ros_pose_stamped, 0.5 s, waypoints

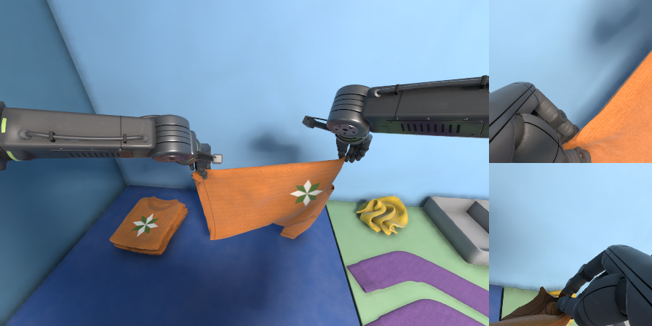R 604 -212 1124, 12 -9 -99, 81 -57 15, 0, tips 15 41 102, 16 52 106, 2 40 104, -11 41 102, -23 42 92. L 566 145 1083, 14 0 -99, -99 3 -14, 1, tips 14 -25 104, 18 -38 104, 3 -37 105, -10 -38 102, -23 -39 92. Base. Head 5 34. Camera 143 7 1409, 82 7 -57, 8 -100 0
right_pose: {position: {x: 0.6038, y: -0.2122, z: 1.1240}, orientation: {x: 0.886, y: 0.458, z: 0.032, w: 0.067}}
right_gripper: {position: 0.0000}
right_thumb: {thumb_x: 0.0151, thumb_y: 0.0409, thumb_z: 0.1023}
right_index: {index_x: 0.0159, index_y: 0.0524, index_z: 0.1057}
right_middle: {middle_x: 0.0019, middle_y: 0.0401, middle_z: 0.1040}
right_ring: {ring_x: -0.0107, ring_y: 0.0407, ring_z: 0.1022}
right_little: {little_x: -0.0230, little_y: 0.0422, little_z: 0.0920}
left_pose: {position: {x: 0.5661, y: 0.1452, z: 1.0829}, orientation: {x: -0.696, y: 0.714, z: -0.051, w: 0.051}}
left_gripper: {position: 0.0006}
left_thumb: {thumb_x: 0.0135, thumb_y: -0.0246, thumb_z: 0.1039}
left_index: {index_x: 0.0176, index_y: -0.0383, index_z: 0.1042}
left_middle: {middle_x: 0.0034, middle_y: -0.0373, middle_z: 0.1046}
left_ring: {ring_x: -0.0102, ring_y: -0.0383, ring_z: 0.1021}
left_little: {little_x: -0.0232, little_y: -0.0394, little_z: 0.0916}
base: {forward: 0.0000, left: 0.0000, turn_left: 0.000}
head: {pan: 0.080, tilt: 0.599}

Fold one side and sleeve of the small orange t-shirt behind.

right_pose: {position: {x: 0.6464, y: -0.2132, z: 1.1498}, orientation: {x: 0.881, y: 0.464, z: 0.044, w: 0.083}}
right_thumb: {thumb_x: 0.0180, thumb_y: 0.0708, thumb_z: 0.0815}
right_index: {index_x: 0.0168, index_y: 0.0285, index_z: 0.0953}
right_middle: {middle_x: 0.0041, middle_y: 0.0327, middle_z: 0.0996}
right_ring: {ring_x: -0.0107, ring_y: 0.0406, ring_z: 0.1022}
right_little: {little_x: -0.0229, little_y: 0.0421, little_z: 0.0920}
left_pose: {position: {x: 0.6292, y: 0.1552, z: 1.1300}, orientation: {x: -0.695, y: 0.713, z: -0.063, w: 0.065}}
left_gripper: {position: 0.0000}
left_thumb: {thumb_x: 0.0181, thumb_y: -0.0607, thumb_z: 0.0852}
left_index: {index_x: 0.0149, index_y: -0.0183, index_z: 0.0926}
left_middle: {middle_x: 0.0048, middle_y: -0.0274, middle_z: 0.0985}
left_little: {little_x: -0.0231, little_y: -0.0393, little_z: 0.0916}
base: {forward: 0.0001, left: 0.0001, turn_left: 0.000}
